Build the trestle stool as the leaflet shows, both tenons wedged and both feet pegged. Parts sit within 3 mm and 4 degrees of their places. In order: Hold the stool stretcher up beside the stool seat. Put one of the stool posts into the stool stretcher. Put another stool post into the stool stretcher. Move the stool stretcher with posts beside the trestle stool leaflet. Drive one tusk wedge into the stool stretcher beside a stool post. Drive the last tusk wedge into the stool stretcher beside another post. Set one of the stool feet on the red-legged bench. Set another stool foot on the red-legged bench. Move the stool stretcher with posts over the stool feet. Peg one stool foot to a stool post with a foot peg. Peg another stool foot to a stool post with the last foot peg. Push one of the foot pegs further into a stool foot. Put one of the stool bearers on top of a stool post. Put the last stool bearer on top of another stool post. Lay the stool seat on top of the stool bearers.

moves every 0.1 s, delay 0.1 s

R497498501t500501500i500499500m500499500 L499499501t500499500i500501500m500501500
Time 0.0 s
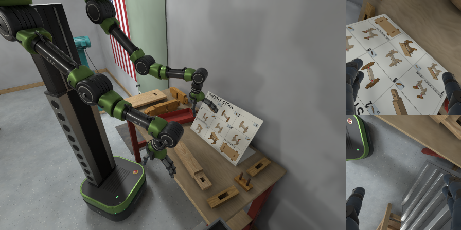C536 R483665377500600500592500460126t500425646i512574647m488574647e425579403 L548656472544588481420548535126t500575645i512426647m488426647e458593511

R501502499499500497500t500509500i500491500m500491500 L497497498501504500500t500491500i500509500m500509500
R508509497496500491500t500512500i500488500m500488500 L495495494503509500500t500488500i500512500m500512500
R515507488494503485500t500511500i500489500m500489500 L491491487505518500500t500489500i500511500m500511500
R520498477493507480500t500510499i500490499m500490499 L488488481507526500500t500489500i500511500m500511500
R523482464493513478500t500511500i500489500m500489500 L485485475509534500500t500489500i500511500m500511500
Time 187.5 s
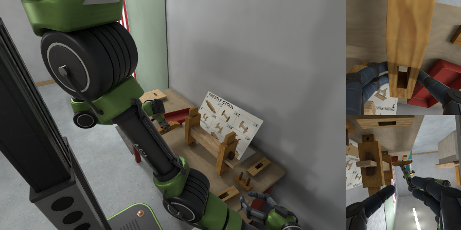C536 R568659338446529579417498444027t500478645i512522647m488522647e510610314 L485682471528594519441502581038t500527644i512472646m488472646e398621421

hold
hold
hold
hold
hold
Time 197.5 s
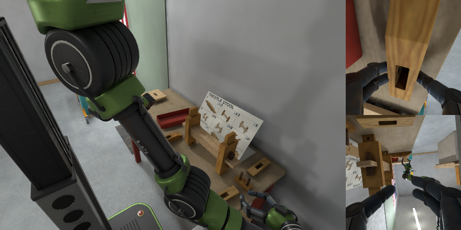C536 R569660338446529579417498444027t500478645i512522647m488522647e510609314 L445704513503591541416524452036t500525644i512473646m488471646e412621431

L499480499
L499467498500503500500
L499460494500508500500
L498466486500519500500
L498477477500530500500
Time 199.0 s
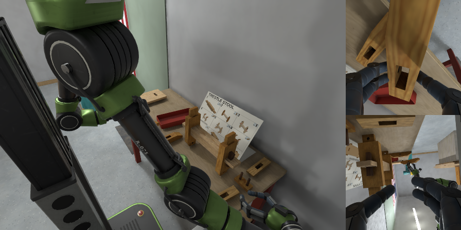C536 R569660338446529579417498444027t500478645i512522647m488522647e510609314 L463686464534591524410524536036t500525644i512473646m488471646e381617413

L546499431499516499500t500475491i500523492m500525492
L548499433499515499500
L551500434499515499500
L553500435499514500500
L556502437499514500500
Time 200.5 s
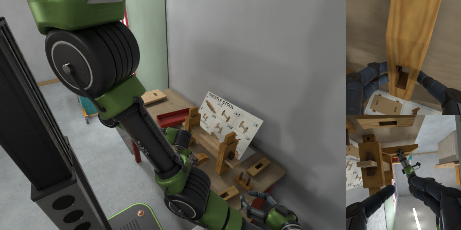C536 R569660338446529579417498444027t500478645i512522647m488522647e510609314 L525697410541591500446524580036t500525644i512473646m488471646e430619418

hold
hold
hold
hold
L499502501
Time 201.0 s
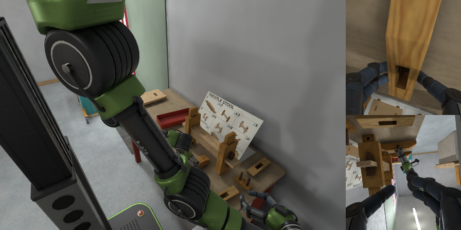C536 R569660338446529579417498444027t500478645i512522647m488522647e510609314 L526701410542591500447525581036t500525644i512473646m488471646e433618417

L499505502
L499506502
L499506501
L499505500
L499504500
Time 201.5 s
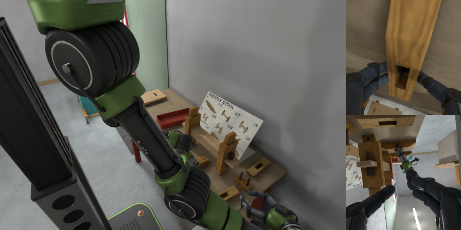C536 R569660338446529579417498444027t500478645i512522647m488522647e510609314 L526703411542591500447525581036t500525644i512473646m488471646e434618417

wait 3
Lt500481494i500518494m500519494
Lt500494499i500506499m500507499
Lt500501500i500499500m500499500
Lt500502500i500498500m500498500
Lt500503500i500497500m500497500
Lt500504500i500496500m500496500
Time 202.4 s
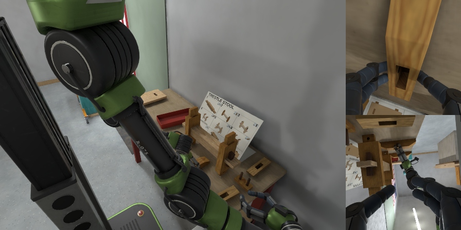C536 R569660338446529579417498444027t500478645i512522647m488522647e510609314 L526704410542591500447525581041t500528644i512471646m488469647e434617417

Lt500511501i500491500m500492500
L499500500t500513501i500493500m500494500
Lt500509501m500496500
Lt500503500m500499500
hold
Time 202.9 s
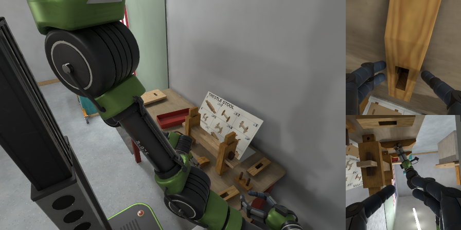C536 R569660338446529579417498444027t500478645i512522647m488522647e510609314 L526704410542591500447525581060t500540645i512463646m488462647e434617417

Lt500499500
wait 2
L496488500t500508500i500491500m500491500
L493475500500501500500t500512500i500487500m500488500
L490460501501507502500
L489448502503514503500
L494441505505524505500
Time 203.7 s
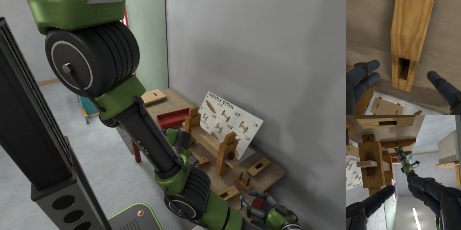C536 R569660338446529579417498444027t500478645i512522647m488522647e510609314 L525696411541591499449524583081t500550645i512452646m488452647e431618418

L501437509507533507500
L508433515509539509500
L514429521509542509500
L519428526510543509500
L523429529510543509500
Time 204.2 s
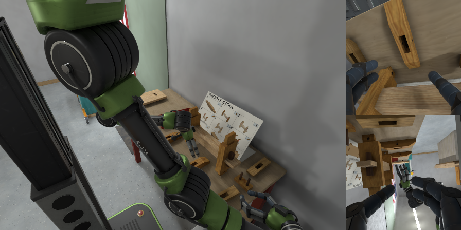C536 R569660338446529579417498444027t500478645i512522647m488522647e510609314 L527671415530595491491512599084t500551645i512450646m488451647e427619420

L526435531510543509500
R498499500 L528443532510543510500
L530458531510543509500
L531473529510543509500
L529493524509541509500
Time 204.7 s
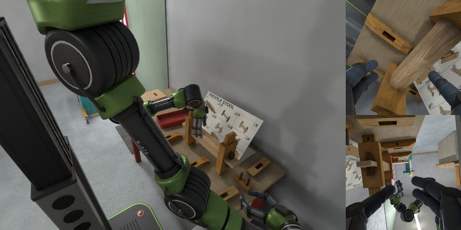C536 R569660338446529579417498444027t500478645i512522647m488522647e510609314 L539648427510599492552502585084t500551645i512450646m488451647e441615422

L527509519508538508500
L521518514507532506500
L515521509505524504500
L508515505503515502500
L503509502
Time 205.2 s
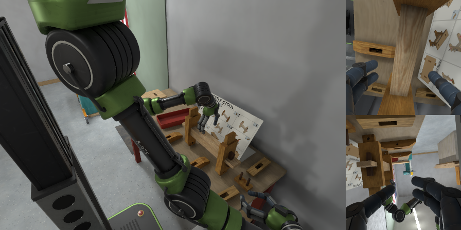C536 R569660338446529579417498444027t500478645i512522647m488522647e510609314 L548653432500600499581501559084t500551645i512450646m488451647e448612423

hold
hold
hold
hold
L498510500t500496500i500505500m500504500
L498521500t500495500i500506500m500505500
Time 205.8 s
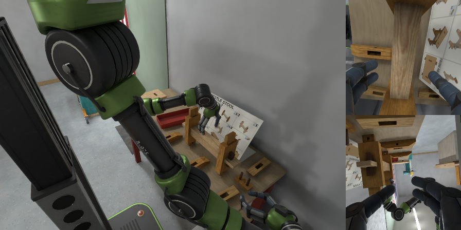C536 R569660338446529579417498444027t500478645i512522647m488522647e510609314 L548654432499600500583501555084t500551645i512450646m488451647e448612423

L498531500t500495500
L498536500m500502500
L499535500t500488499i500509500m500509500
L498532500500501499500t500495500i500504500m500503500
L499527500t500488499i500510500m500510500
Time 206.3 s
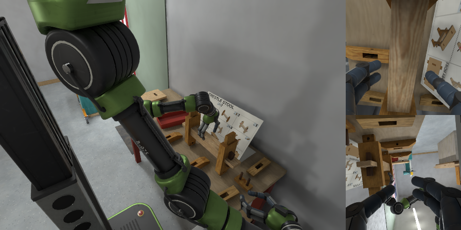C536 R569660338446529579417498444027t500478645i512522647m488522647e510609314 L548665432499600500583501556071t500544645i512457646m488456647e448613423

L498523500t500505500i500497500m500498500
L498516500
hold
hold
hold
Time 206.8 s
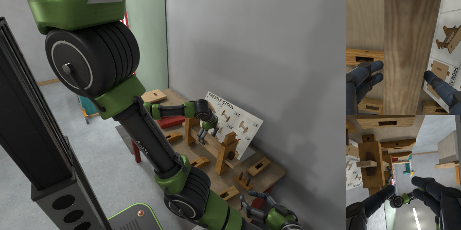C536 R569660338446529579417498444027t500478645i512522647m488522647e510609314 L548674432500600500584501555068t500543645i512458646m488458647e447613423

hold
L499499501t500495500i500504500m500504500
Li500505500m500505500
Lt500494500
Lt500495500i500505500m500505500
Lt500495500i500505500m500505500
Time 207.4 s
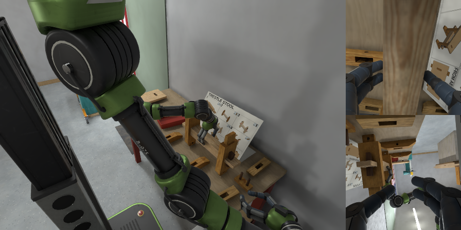C536 R569660338446529579417498444027t500478645i512522647m488522647e510609314 L548674432500600500584500555060t500539645i512462646m488462647e447613423

Lt500495500i500505500m500505500
Lt500495500i500505500m500505500
Lt500500501i500500501m500501500
Lt500490498i500508499m500508498
Lt500478494i500517496m500517496
Lt500470490i500524494m500524494
hold
Li500524494m500525494
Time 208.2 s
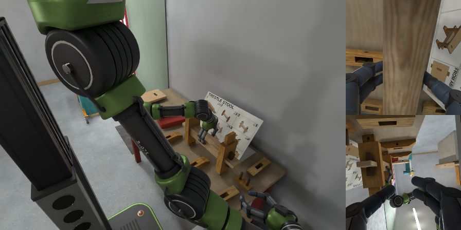C536 R569660338446529579417498444027t500478645i512522647m488522647e510609314 L548674432500600500584501555050t500533645i512466646m488466646e447613423

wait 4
L498498500
hold
hold
hold
R496499504497496496500 L498489500
R494499508493491492500 L498478500
R492499514488484485500 L499463500
R489499519484478480500 L497449501
R485499523482474476500 L482439502
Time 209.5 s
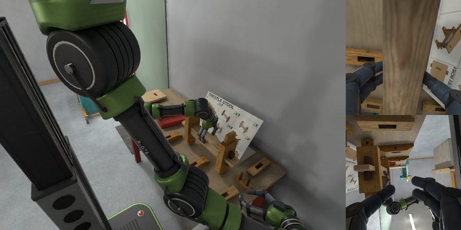C536 R568660340442537573422500438027t500478645i512522647m488522647e509611316 L548671432499600500584501555050t500533645i512466647m488466647e446613423

R479500525481471474500 L464438504
R472501524481470473500 L444446507
R464501524482468472500 L429458509
R458502523484467472500 L421477510
R454503522485466472500 L420495510500500501500
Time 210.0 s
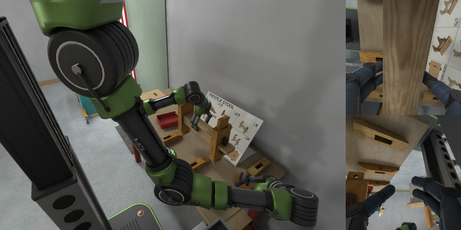C536 R560662348440572534452502412027t500478645i512522647m488522647e499616326 L535650435500600500584500555050t500533645i512466647m488466647e436617424

R451504520485466473500 L429513509
R448505518486465473500 L444524507
R445506516486465474500 L464528504
R443507514487464475500 L480527502
R444507511487464475500 L491518501
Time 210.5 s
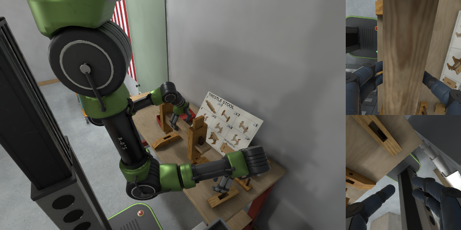C536 R540665357470595489500488401027t500478645i512522647m488522647e469622331 L509656439500600500584500555050t500533645i512466647m488466647e410622424

R446507509486464475500 L496509500
R449506506486464475500
R452506504486464476500
R456506503486463476500
R459506503485463476500
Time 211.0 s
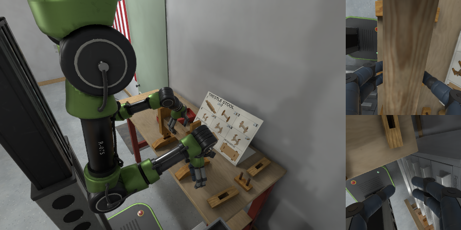C536 R521668361514592464539462416027t500478645i512522647m488522647e447618316 L508661439499600500584501555050t500533645i512466647m488466647e409622424

R465506504484463476500
R470505506484464476500
R475505508484464476500
R477505510484464476500
R478506514483463477500
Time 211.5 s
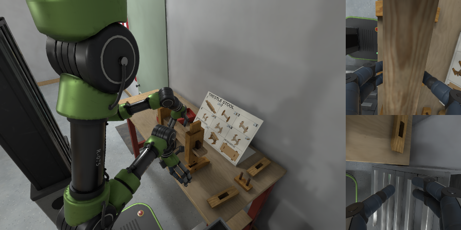C536 R510670364559571463554430453027t500478645i512522647m488522647e455614295 L508661439499600500584501555050t500533645i512466647m488466647e409622424

R478507519482463479500
R478507525482463480500
R477508530481463481500
R476509534481462483500
R476509538480461484500
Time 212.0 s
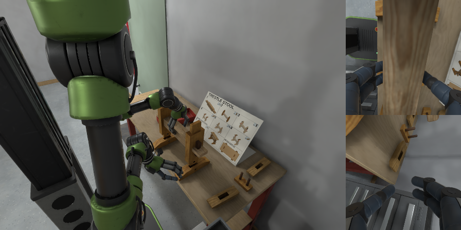C536 R503672372587546483546411496027t500478645i512522647m488522647e470615296 L508661439499600500584501555050t500533645i512466647m488466647e409622424

R475510542479461486500
R475510545479461487500
R475510548480460488500
R475509550480460489500
R476508551480459489500
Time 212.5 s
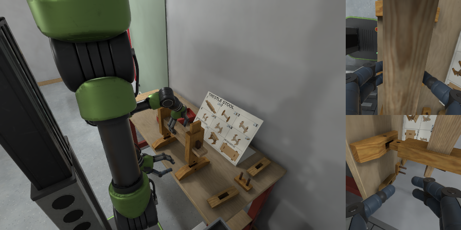C536 R495676390593529522518410540027t500478645i512522647m488522647e476618308 L508661439499600500584501555050t500533645i512466647m488466647e409622424

R477507552481459490500
R479507552481459490500
R480506551482459490500
R482508547482458488500
R483509543483458487500
